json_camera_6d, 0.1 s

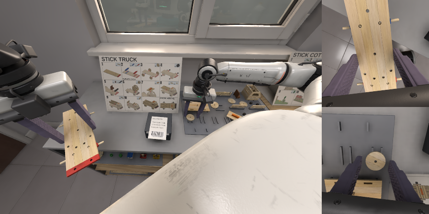R 163 40 570, 1 66 75, -99 -12 11, 55. L -247 71 316, 0 66 75, 84 -41 36, 72. Base. Head -33 49. Camera 500, 0 -66 -75
{"right": {"position": [0.163, 0.040, 0.570], "rotation": [-0.163, 0.742, -0.650, -0.987, -0.119, 0.112], "gripper": 0.055}, "left": {"position": [-0.247, 0.071, 0.316], "rotation": [-0.543, -0.628, 0.557, 0.840, -0.408, 0.358], "gripper": 0.072}, "base": [0.000, 0.000, 0.000], "head": [-0.578, 0.850]}

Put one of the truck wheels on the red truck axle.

{"right": {"position": [0.163, 0.042, 0.572], "rotation": [-0.165, 0.742, -0.650, -0.986, -0.121, 0.112], "gripper": 0.055}, "left": {"position": [-0.247, 0.071, 0.316], "rotation": [-0.543, -0.628, 0.557, 0.840, -0.409, 0.358], "gripper": 0.062}, "base": [0.000, 0.000, 0.000], "head": [-0.578, 0.850]}
